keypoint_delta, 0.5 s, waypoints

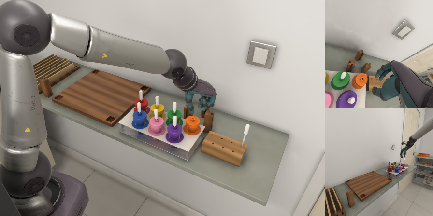R 108 582 715, -1 100 0, 85 1 53, 25, tips 15 27 125, 23 67 126, 6 67 125, -9 40 66, -21 39 59. Base. Camera 762, 0 63 78, 100 1 0

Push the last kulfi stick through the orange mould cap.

R645508464502500508501500491t499500500i500500500m500500500r500500499l500500499 B500500500
